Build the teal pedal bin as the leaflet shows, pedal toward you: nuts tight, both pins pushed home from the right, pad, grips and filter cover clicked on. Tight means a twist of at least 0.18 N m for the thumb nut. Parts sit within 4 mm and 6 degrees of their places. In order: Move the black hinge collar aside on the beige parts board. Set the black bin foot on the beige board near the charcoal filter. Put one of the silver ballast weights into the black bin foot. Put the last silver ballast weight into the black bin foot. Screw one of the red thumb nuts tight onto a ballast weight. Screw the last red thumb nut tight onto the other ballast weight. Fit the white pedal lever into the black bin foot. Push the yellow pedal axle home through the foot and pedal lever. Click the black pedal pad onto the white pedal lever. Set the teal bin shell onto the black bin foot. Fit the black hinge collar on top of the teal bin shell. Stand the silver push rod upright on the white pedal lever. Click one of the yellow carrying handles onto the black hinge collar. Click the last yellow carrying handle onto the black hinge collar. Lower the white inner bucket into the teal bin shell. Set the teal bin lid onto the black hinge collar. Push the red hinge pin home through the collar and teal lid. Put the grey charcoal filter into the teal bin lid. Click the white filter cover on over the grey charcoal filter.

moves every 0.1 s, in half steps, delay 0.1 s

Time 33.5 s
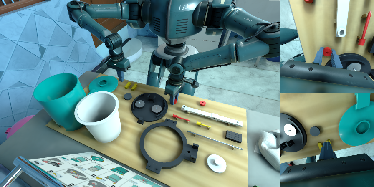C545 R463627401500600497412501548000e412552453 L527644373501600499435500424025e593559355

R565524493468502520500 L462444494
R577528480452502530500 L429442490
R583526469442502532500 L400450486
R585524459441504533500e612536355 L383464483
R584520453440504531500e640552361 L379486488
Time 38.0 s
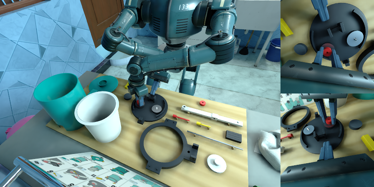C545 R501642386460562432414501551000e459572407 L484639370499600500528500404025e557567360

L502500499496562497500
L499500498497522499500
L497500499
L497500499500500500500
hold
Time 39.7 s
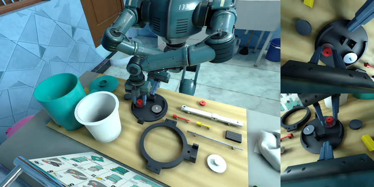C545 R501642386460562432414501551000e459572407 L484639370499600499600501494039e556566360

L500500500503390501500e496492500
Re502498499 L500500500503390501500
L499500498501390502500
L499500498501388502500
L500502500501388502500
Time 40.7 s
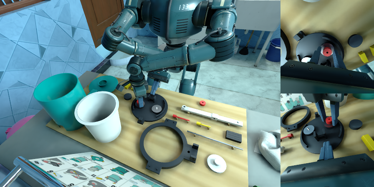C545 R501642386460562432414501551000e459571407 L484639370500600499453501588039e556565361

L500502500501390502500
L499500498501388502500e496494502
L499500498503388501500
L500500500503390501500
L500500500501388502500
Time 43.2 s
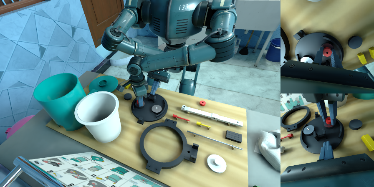C545 R501642386460562432414501551000e459571407 L484639370499600499489501599026e556565360

L500500500496612497500
L500500500497610499500
L500500500499610498500
L500500500499612498500
L502500499497612499500
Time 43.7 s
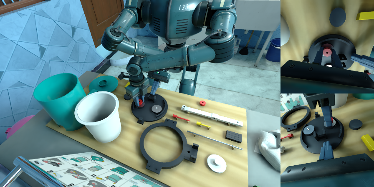C545 R501642386460562432414501551000e459571407 L484639370500600499581501558026e556566360

L502500499499612498500
L500500500499612498500
L500500500499610498500
L502500499499610498500
L502500499498612496500
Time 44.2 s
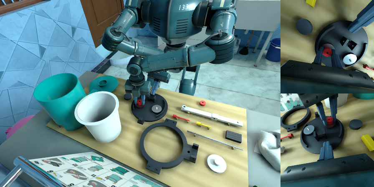C545 R501642386460562432414501551000e459571407 L484639370499600499591501458026e557567360

L502500499496612497500e498492501
L500500500497610499500
L500500500498610496500
L502500499498604496513
L500500500497564499500
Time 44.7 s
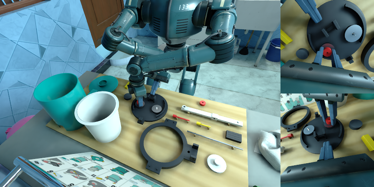C545 R501642386460562432414501551000e459571407 L484639370500600499510499400026e556567360

L499500498498522501500
L499500498
hold
hold
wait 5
L497502499500454500500
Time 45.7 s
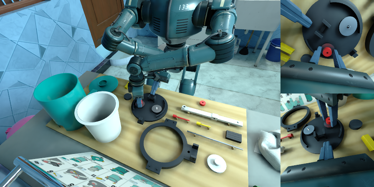C545 R501642386460562432414501551000e459571407 L484639370499600499500499400038e557567360

L497502499502406499500
L499502498503390501500
L500502500501390502500
L500502500501390502500
L500500500501388502500e500490500
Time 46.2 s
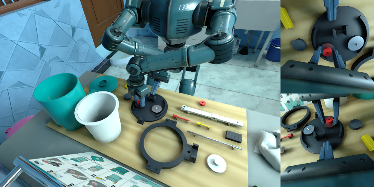C545 R501642386460562432414501551000e459571407 L484639370500600499577499436038e556567361

L499500498501388502500
L499500498501390502500
L500502500503390501500
L500500500503390501500
L499500498501388502500
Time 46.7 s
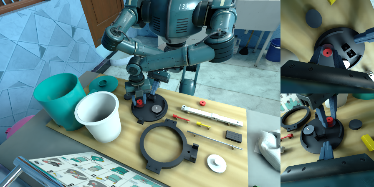C545 R501642386460562432414501551000e459571407 L484639370500600499594501535038e556566361

L499500498501388502500
L499502498501390502500
L500502500500390500500e498492501
L500500500500388500500
L499500498501388502500
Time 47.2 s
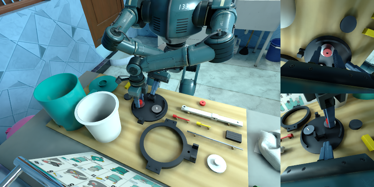C545 R501642386460562432414501551000e459571407 L484639370500600498515502599038e556565361

L500502500503390501500
L500502500503390501500
L500500500501390502500
L499500498501388502500e499494498
L499500498501388502500
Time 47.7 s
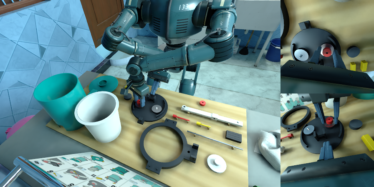C545 R501642386460562432414501551000e459571407 L484639370499600499422500562038e556565361

L500500500500388500500
L502502499500390500500
L499502498501390502500
L499500498501390502500e496492502
L499500498503396501461
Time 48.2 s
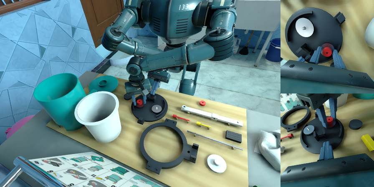C545 R501642386460562432414501551000e459571407 L484640370500600498408499462038e555564361

L500500500501436502500
L500502500500476500500
hold
hold
hold
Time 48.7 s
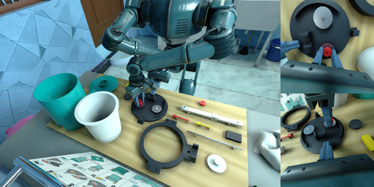C545 R501642386460562432414501551000e459571407 L484639370500600498430499429026e555563361

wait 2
L499500498500548500500
L499500498499594498500
L499500498499610498500
L499500498499610498500
L499500498499610498500
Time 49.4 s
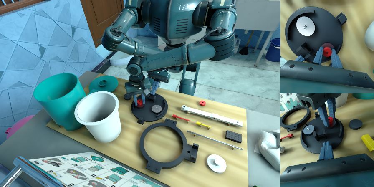C545 R501642386460562432414501551000e459571407 L484639370499600499400499498026e556564361

L499500498498612496500
L499500498496612497500
L499500498497612499500
L499500498497610499500
L499500498497610499500
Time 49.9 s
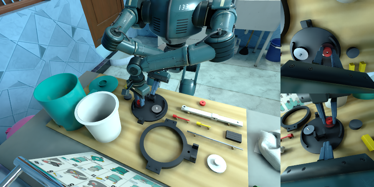C545 R501642386460562432414501551000e459571407 L484640370499600499450500586026e556566360

L499500498496612497500
L499500498496612497500
L499500498497612499500
L497500499497612499500
L499500498497612499500
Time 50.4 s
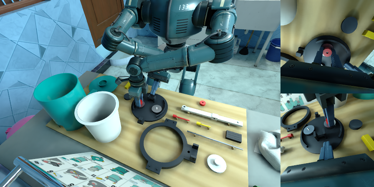C545 R501642386460562432414501551000e459571407 L484640370500600499550500587026e556566361

L499500498498612501500
L499500498498610501500
L499500498498610501500
L499500498497612499500
L499500498497612499500e500492500
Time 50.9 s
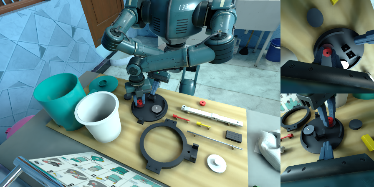C545 R501642386460562432414501551000e459571407 L484640370500600499600500498026e556567360

L500500500499610498500
L500500500499610498500
L500500500499612498500
L499500498496612497500
L499500498496610497500
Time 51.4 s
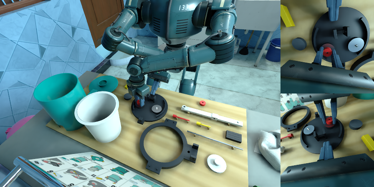C545 R501642386460562432414501551000e459571407 L484640370499600500548500412026e556567360

L499500498497602499512
L499500498497564499500
L500500500497524499500
hold
hold
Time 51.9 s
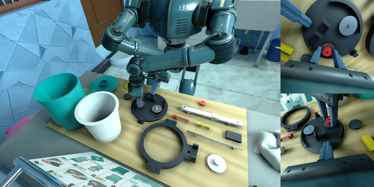C545 R501642386460562432414501551000e459571407 L484639370499600499500499400038e556567360

hold
L499502498500452500500
L499502498501406502500
L500502500503390501500
L500500500503390501500e500494500
L500500500501388502500
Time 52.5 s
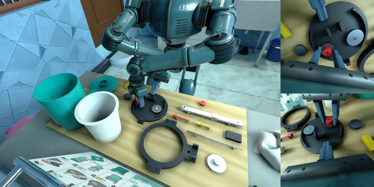C545 R501642386460562432414501551000e459571407 L484640370500600499562499421038e556567361

L500500500501388502500
L499502498501388502500
L499502498501390502500
L500502500503390501500
L500500500503388501500
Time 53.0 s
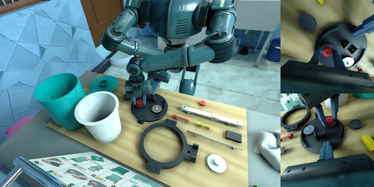C545 R501642386460562432414501551000e459571407 L484640370499600498599501515038e556567360

L499500498501388502500
L499500498501390502500e500492500
L500500500501390502500
L500500500501388502500
L500502500503388501500
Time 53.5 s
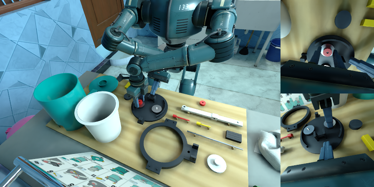C545 R501642386460562432414501551000e459571407 L484640370499600499536502593038e556566361

L499502498503390501500
L499502498500390500500
L500500500500390500500
L500500500501388502500e497492499
L500500500501388502500
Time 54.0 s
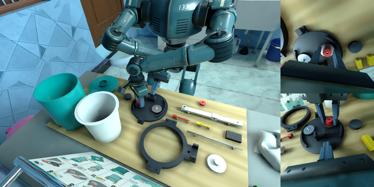C545 R501642386460562432414501551000e459571407 L484640370500600499436501577038e556565361

L500500500501390502500
L499500498501388502500
L499502498503388501500
L500502500503390501500
L500500500501390502500e496488502
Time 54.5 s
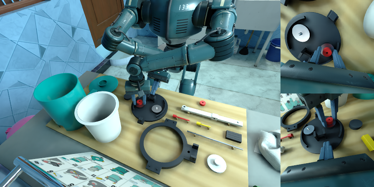C545 R501642386460562432414501551000e459571407 L484640370499600499402499482038e556565361

L499500498500396500462
L499500498500436500500
L502502499500478500500
hold
hold
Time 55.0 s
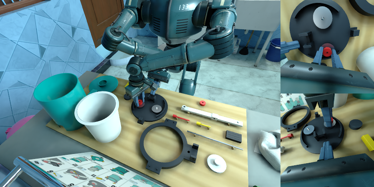C545 R501642386460562432414501551000e459571407 L484640370500600498429499429027e555563361

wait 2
L499500498500546500500
L499500498500590500500
L499500498499606498500
L499500498499606498500
L499500498499606498500
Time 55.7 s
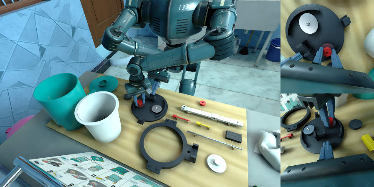C545 R501642386460562432414501551000e459571407 L484640370499600499401499486027e556564361

L499500498499606498500
L499500498496608497500
L499500498496608497500
L499500498496608497500
L499500498497608499500
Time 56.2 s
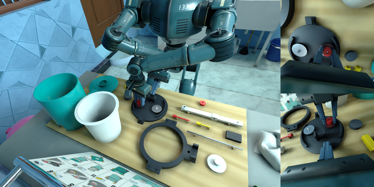C545 R501642386460562432414501551000e459571407 L484640370499600499436500577027e556565360

L499500498497606499500
L499500498496608497500
L499500498496608497500
L497500499497608499500
L497500499497608499500
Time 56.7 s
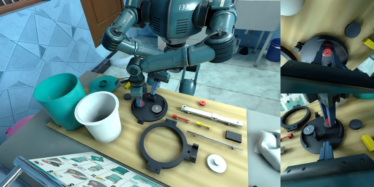C545 R501642386460562432414501551000e459571407 L484640370500600500532500595027e556566360

L497500499497606499500
L497500499498606501500
L499500498498608501500
L499500498498608501500
L499500498498602501500
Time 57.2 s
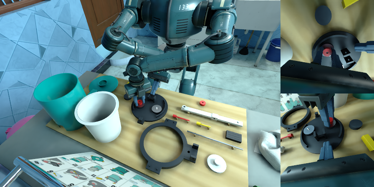C545 R501642386460562432414501551000e459571407 L484640370500600499597500523027e556567360

L500500500498574501500
L498500501500542500500
L500500500499522498500
L500500500500514500500
hold
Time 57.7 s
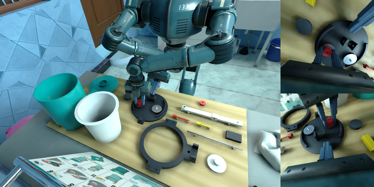C545 R501642386460562432414501551000e459571407 L484640370500600499597500475026e556567360

L500500500500502500500
hold
hold
L500500500500520500500
L500500500500538500500
L499500498500536500500
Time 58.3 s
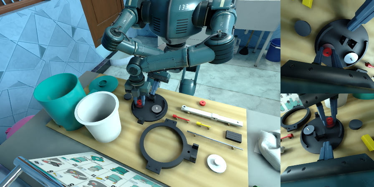C545 R501642386460562432414501551000e459571407 L484640370499600499593500464025e556567360

L499500498500528500500
L499500498500520500500
L499500498500514500500
L499500498500510500500
hold
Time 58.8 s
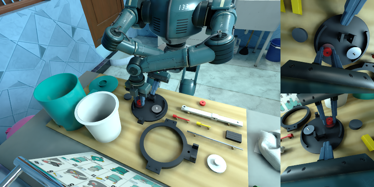C545 R501642386460562432414501551000e459571407 L484640370499600499585500448025e556567360

hold
L500500500500504500513
hold
hold
hold
